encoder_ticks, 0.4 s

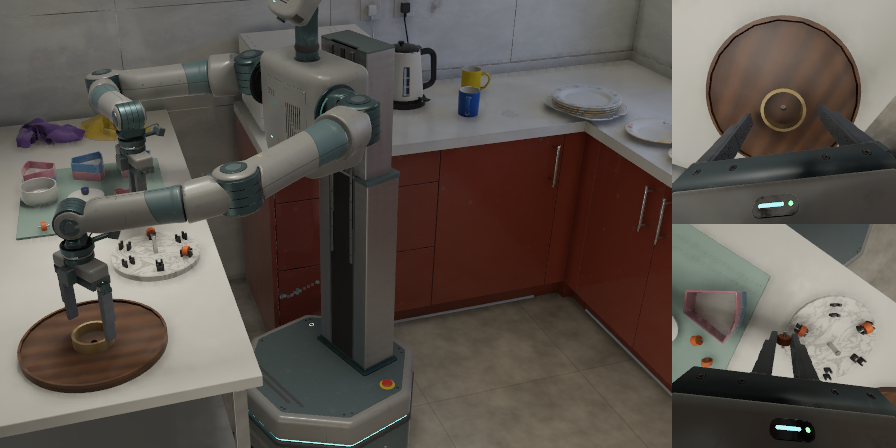R joints 82 41 -81 124 -94 96 -98, 494 -170 96, 0 -1 -100, -1 100 -1, 25. L joints 88 19 -94 49 -88 85 -135, 797 210 62, 0 0 -100, -26 97 0, 120. Torso joints 673. Base. Camera 1265 1701 1104, -53 -70 -48, -79 61 0
2978,2514,1122,3462,979,3145,936,25,3050,2266,976,2605,1043,3015,510,120,673,0,0,2048

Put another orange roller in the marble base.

2969,2367,1091,3509,961,3147,1021,15,3049,2266,976,2606,1043,3014,510,120,674,0,0,2048
